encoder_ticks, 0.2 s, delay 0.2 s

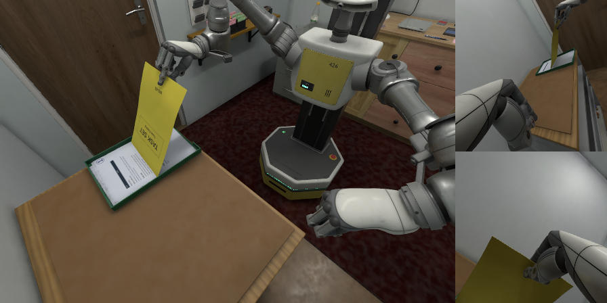R joints 135 66 -118 102 -144 52 -78, 764 -229 250, 77 -7 -63, 63 -7 77, 0, tips 17 44 135, 18 57 136, 7 49 67, -11 47 60. L joints 80 51 -27 60 94 -83 -27, 803 295 151, 15 -20 -97, -58 77 -25, 0, tips 23 -48 87, 19 -51 134, 6 -47 80, -11 -43 72. Torso joints 436. Base. Camera 1029 274 556, -46 -46 -76, -67 74 -4
3587,2796,705,3206,407,2635,1157,0,17,44,135,18,57,136,7,49,67,-11,47,60,2961,2629,1738,2735,3113,1108,1735,0,23,-48,87,19,-51,134,6,-47,80,-11,-43,72,436,0,0,2048

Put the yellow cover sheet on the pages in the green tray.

3572,2846,715,3407,345,2777,1237,0,19,57,130,20,42,131,7,48,68,-11,47,60,2961,2628,1737,2734,3112,1108,1735,0,23,-48,87,18,-52,134,6,-47,81,-11,-43,72,436,0,0,2048
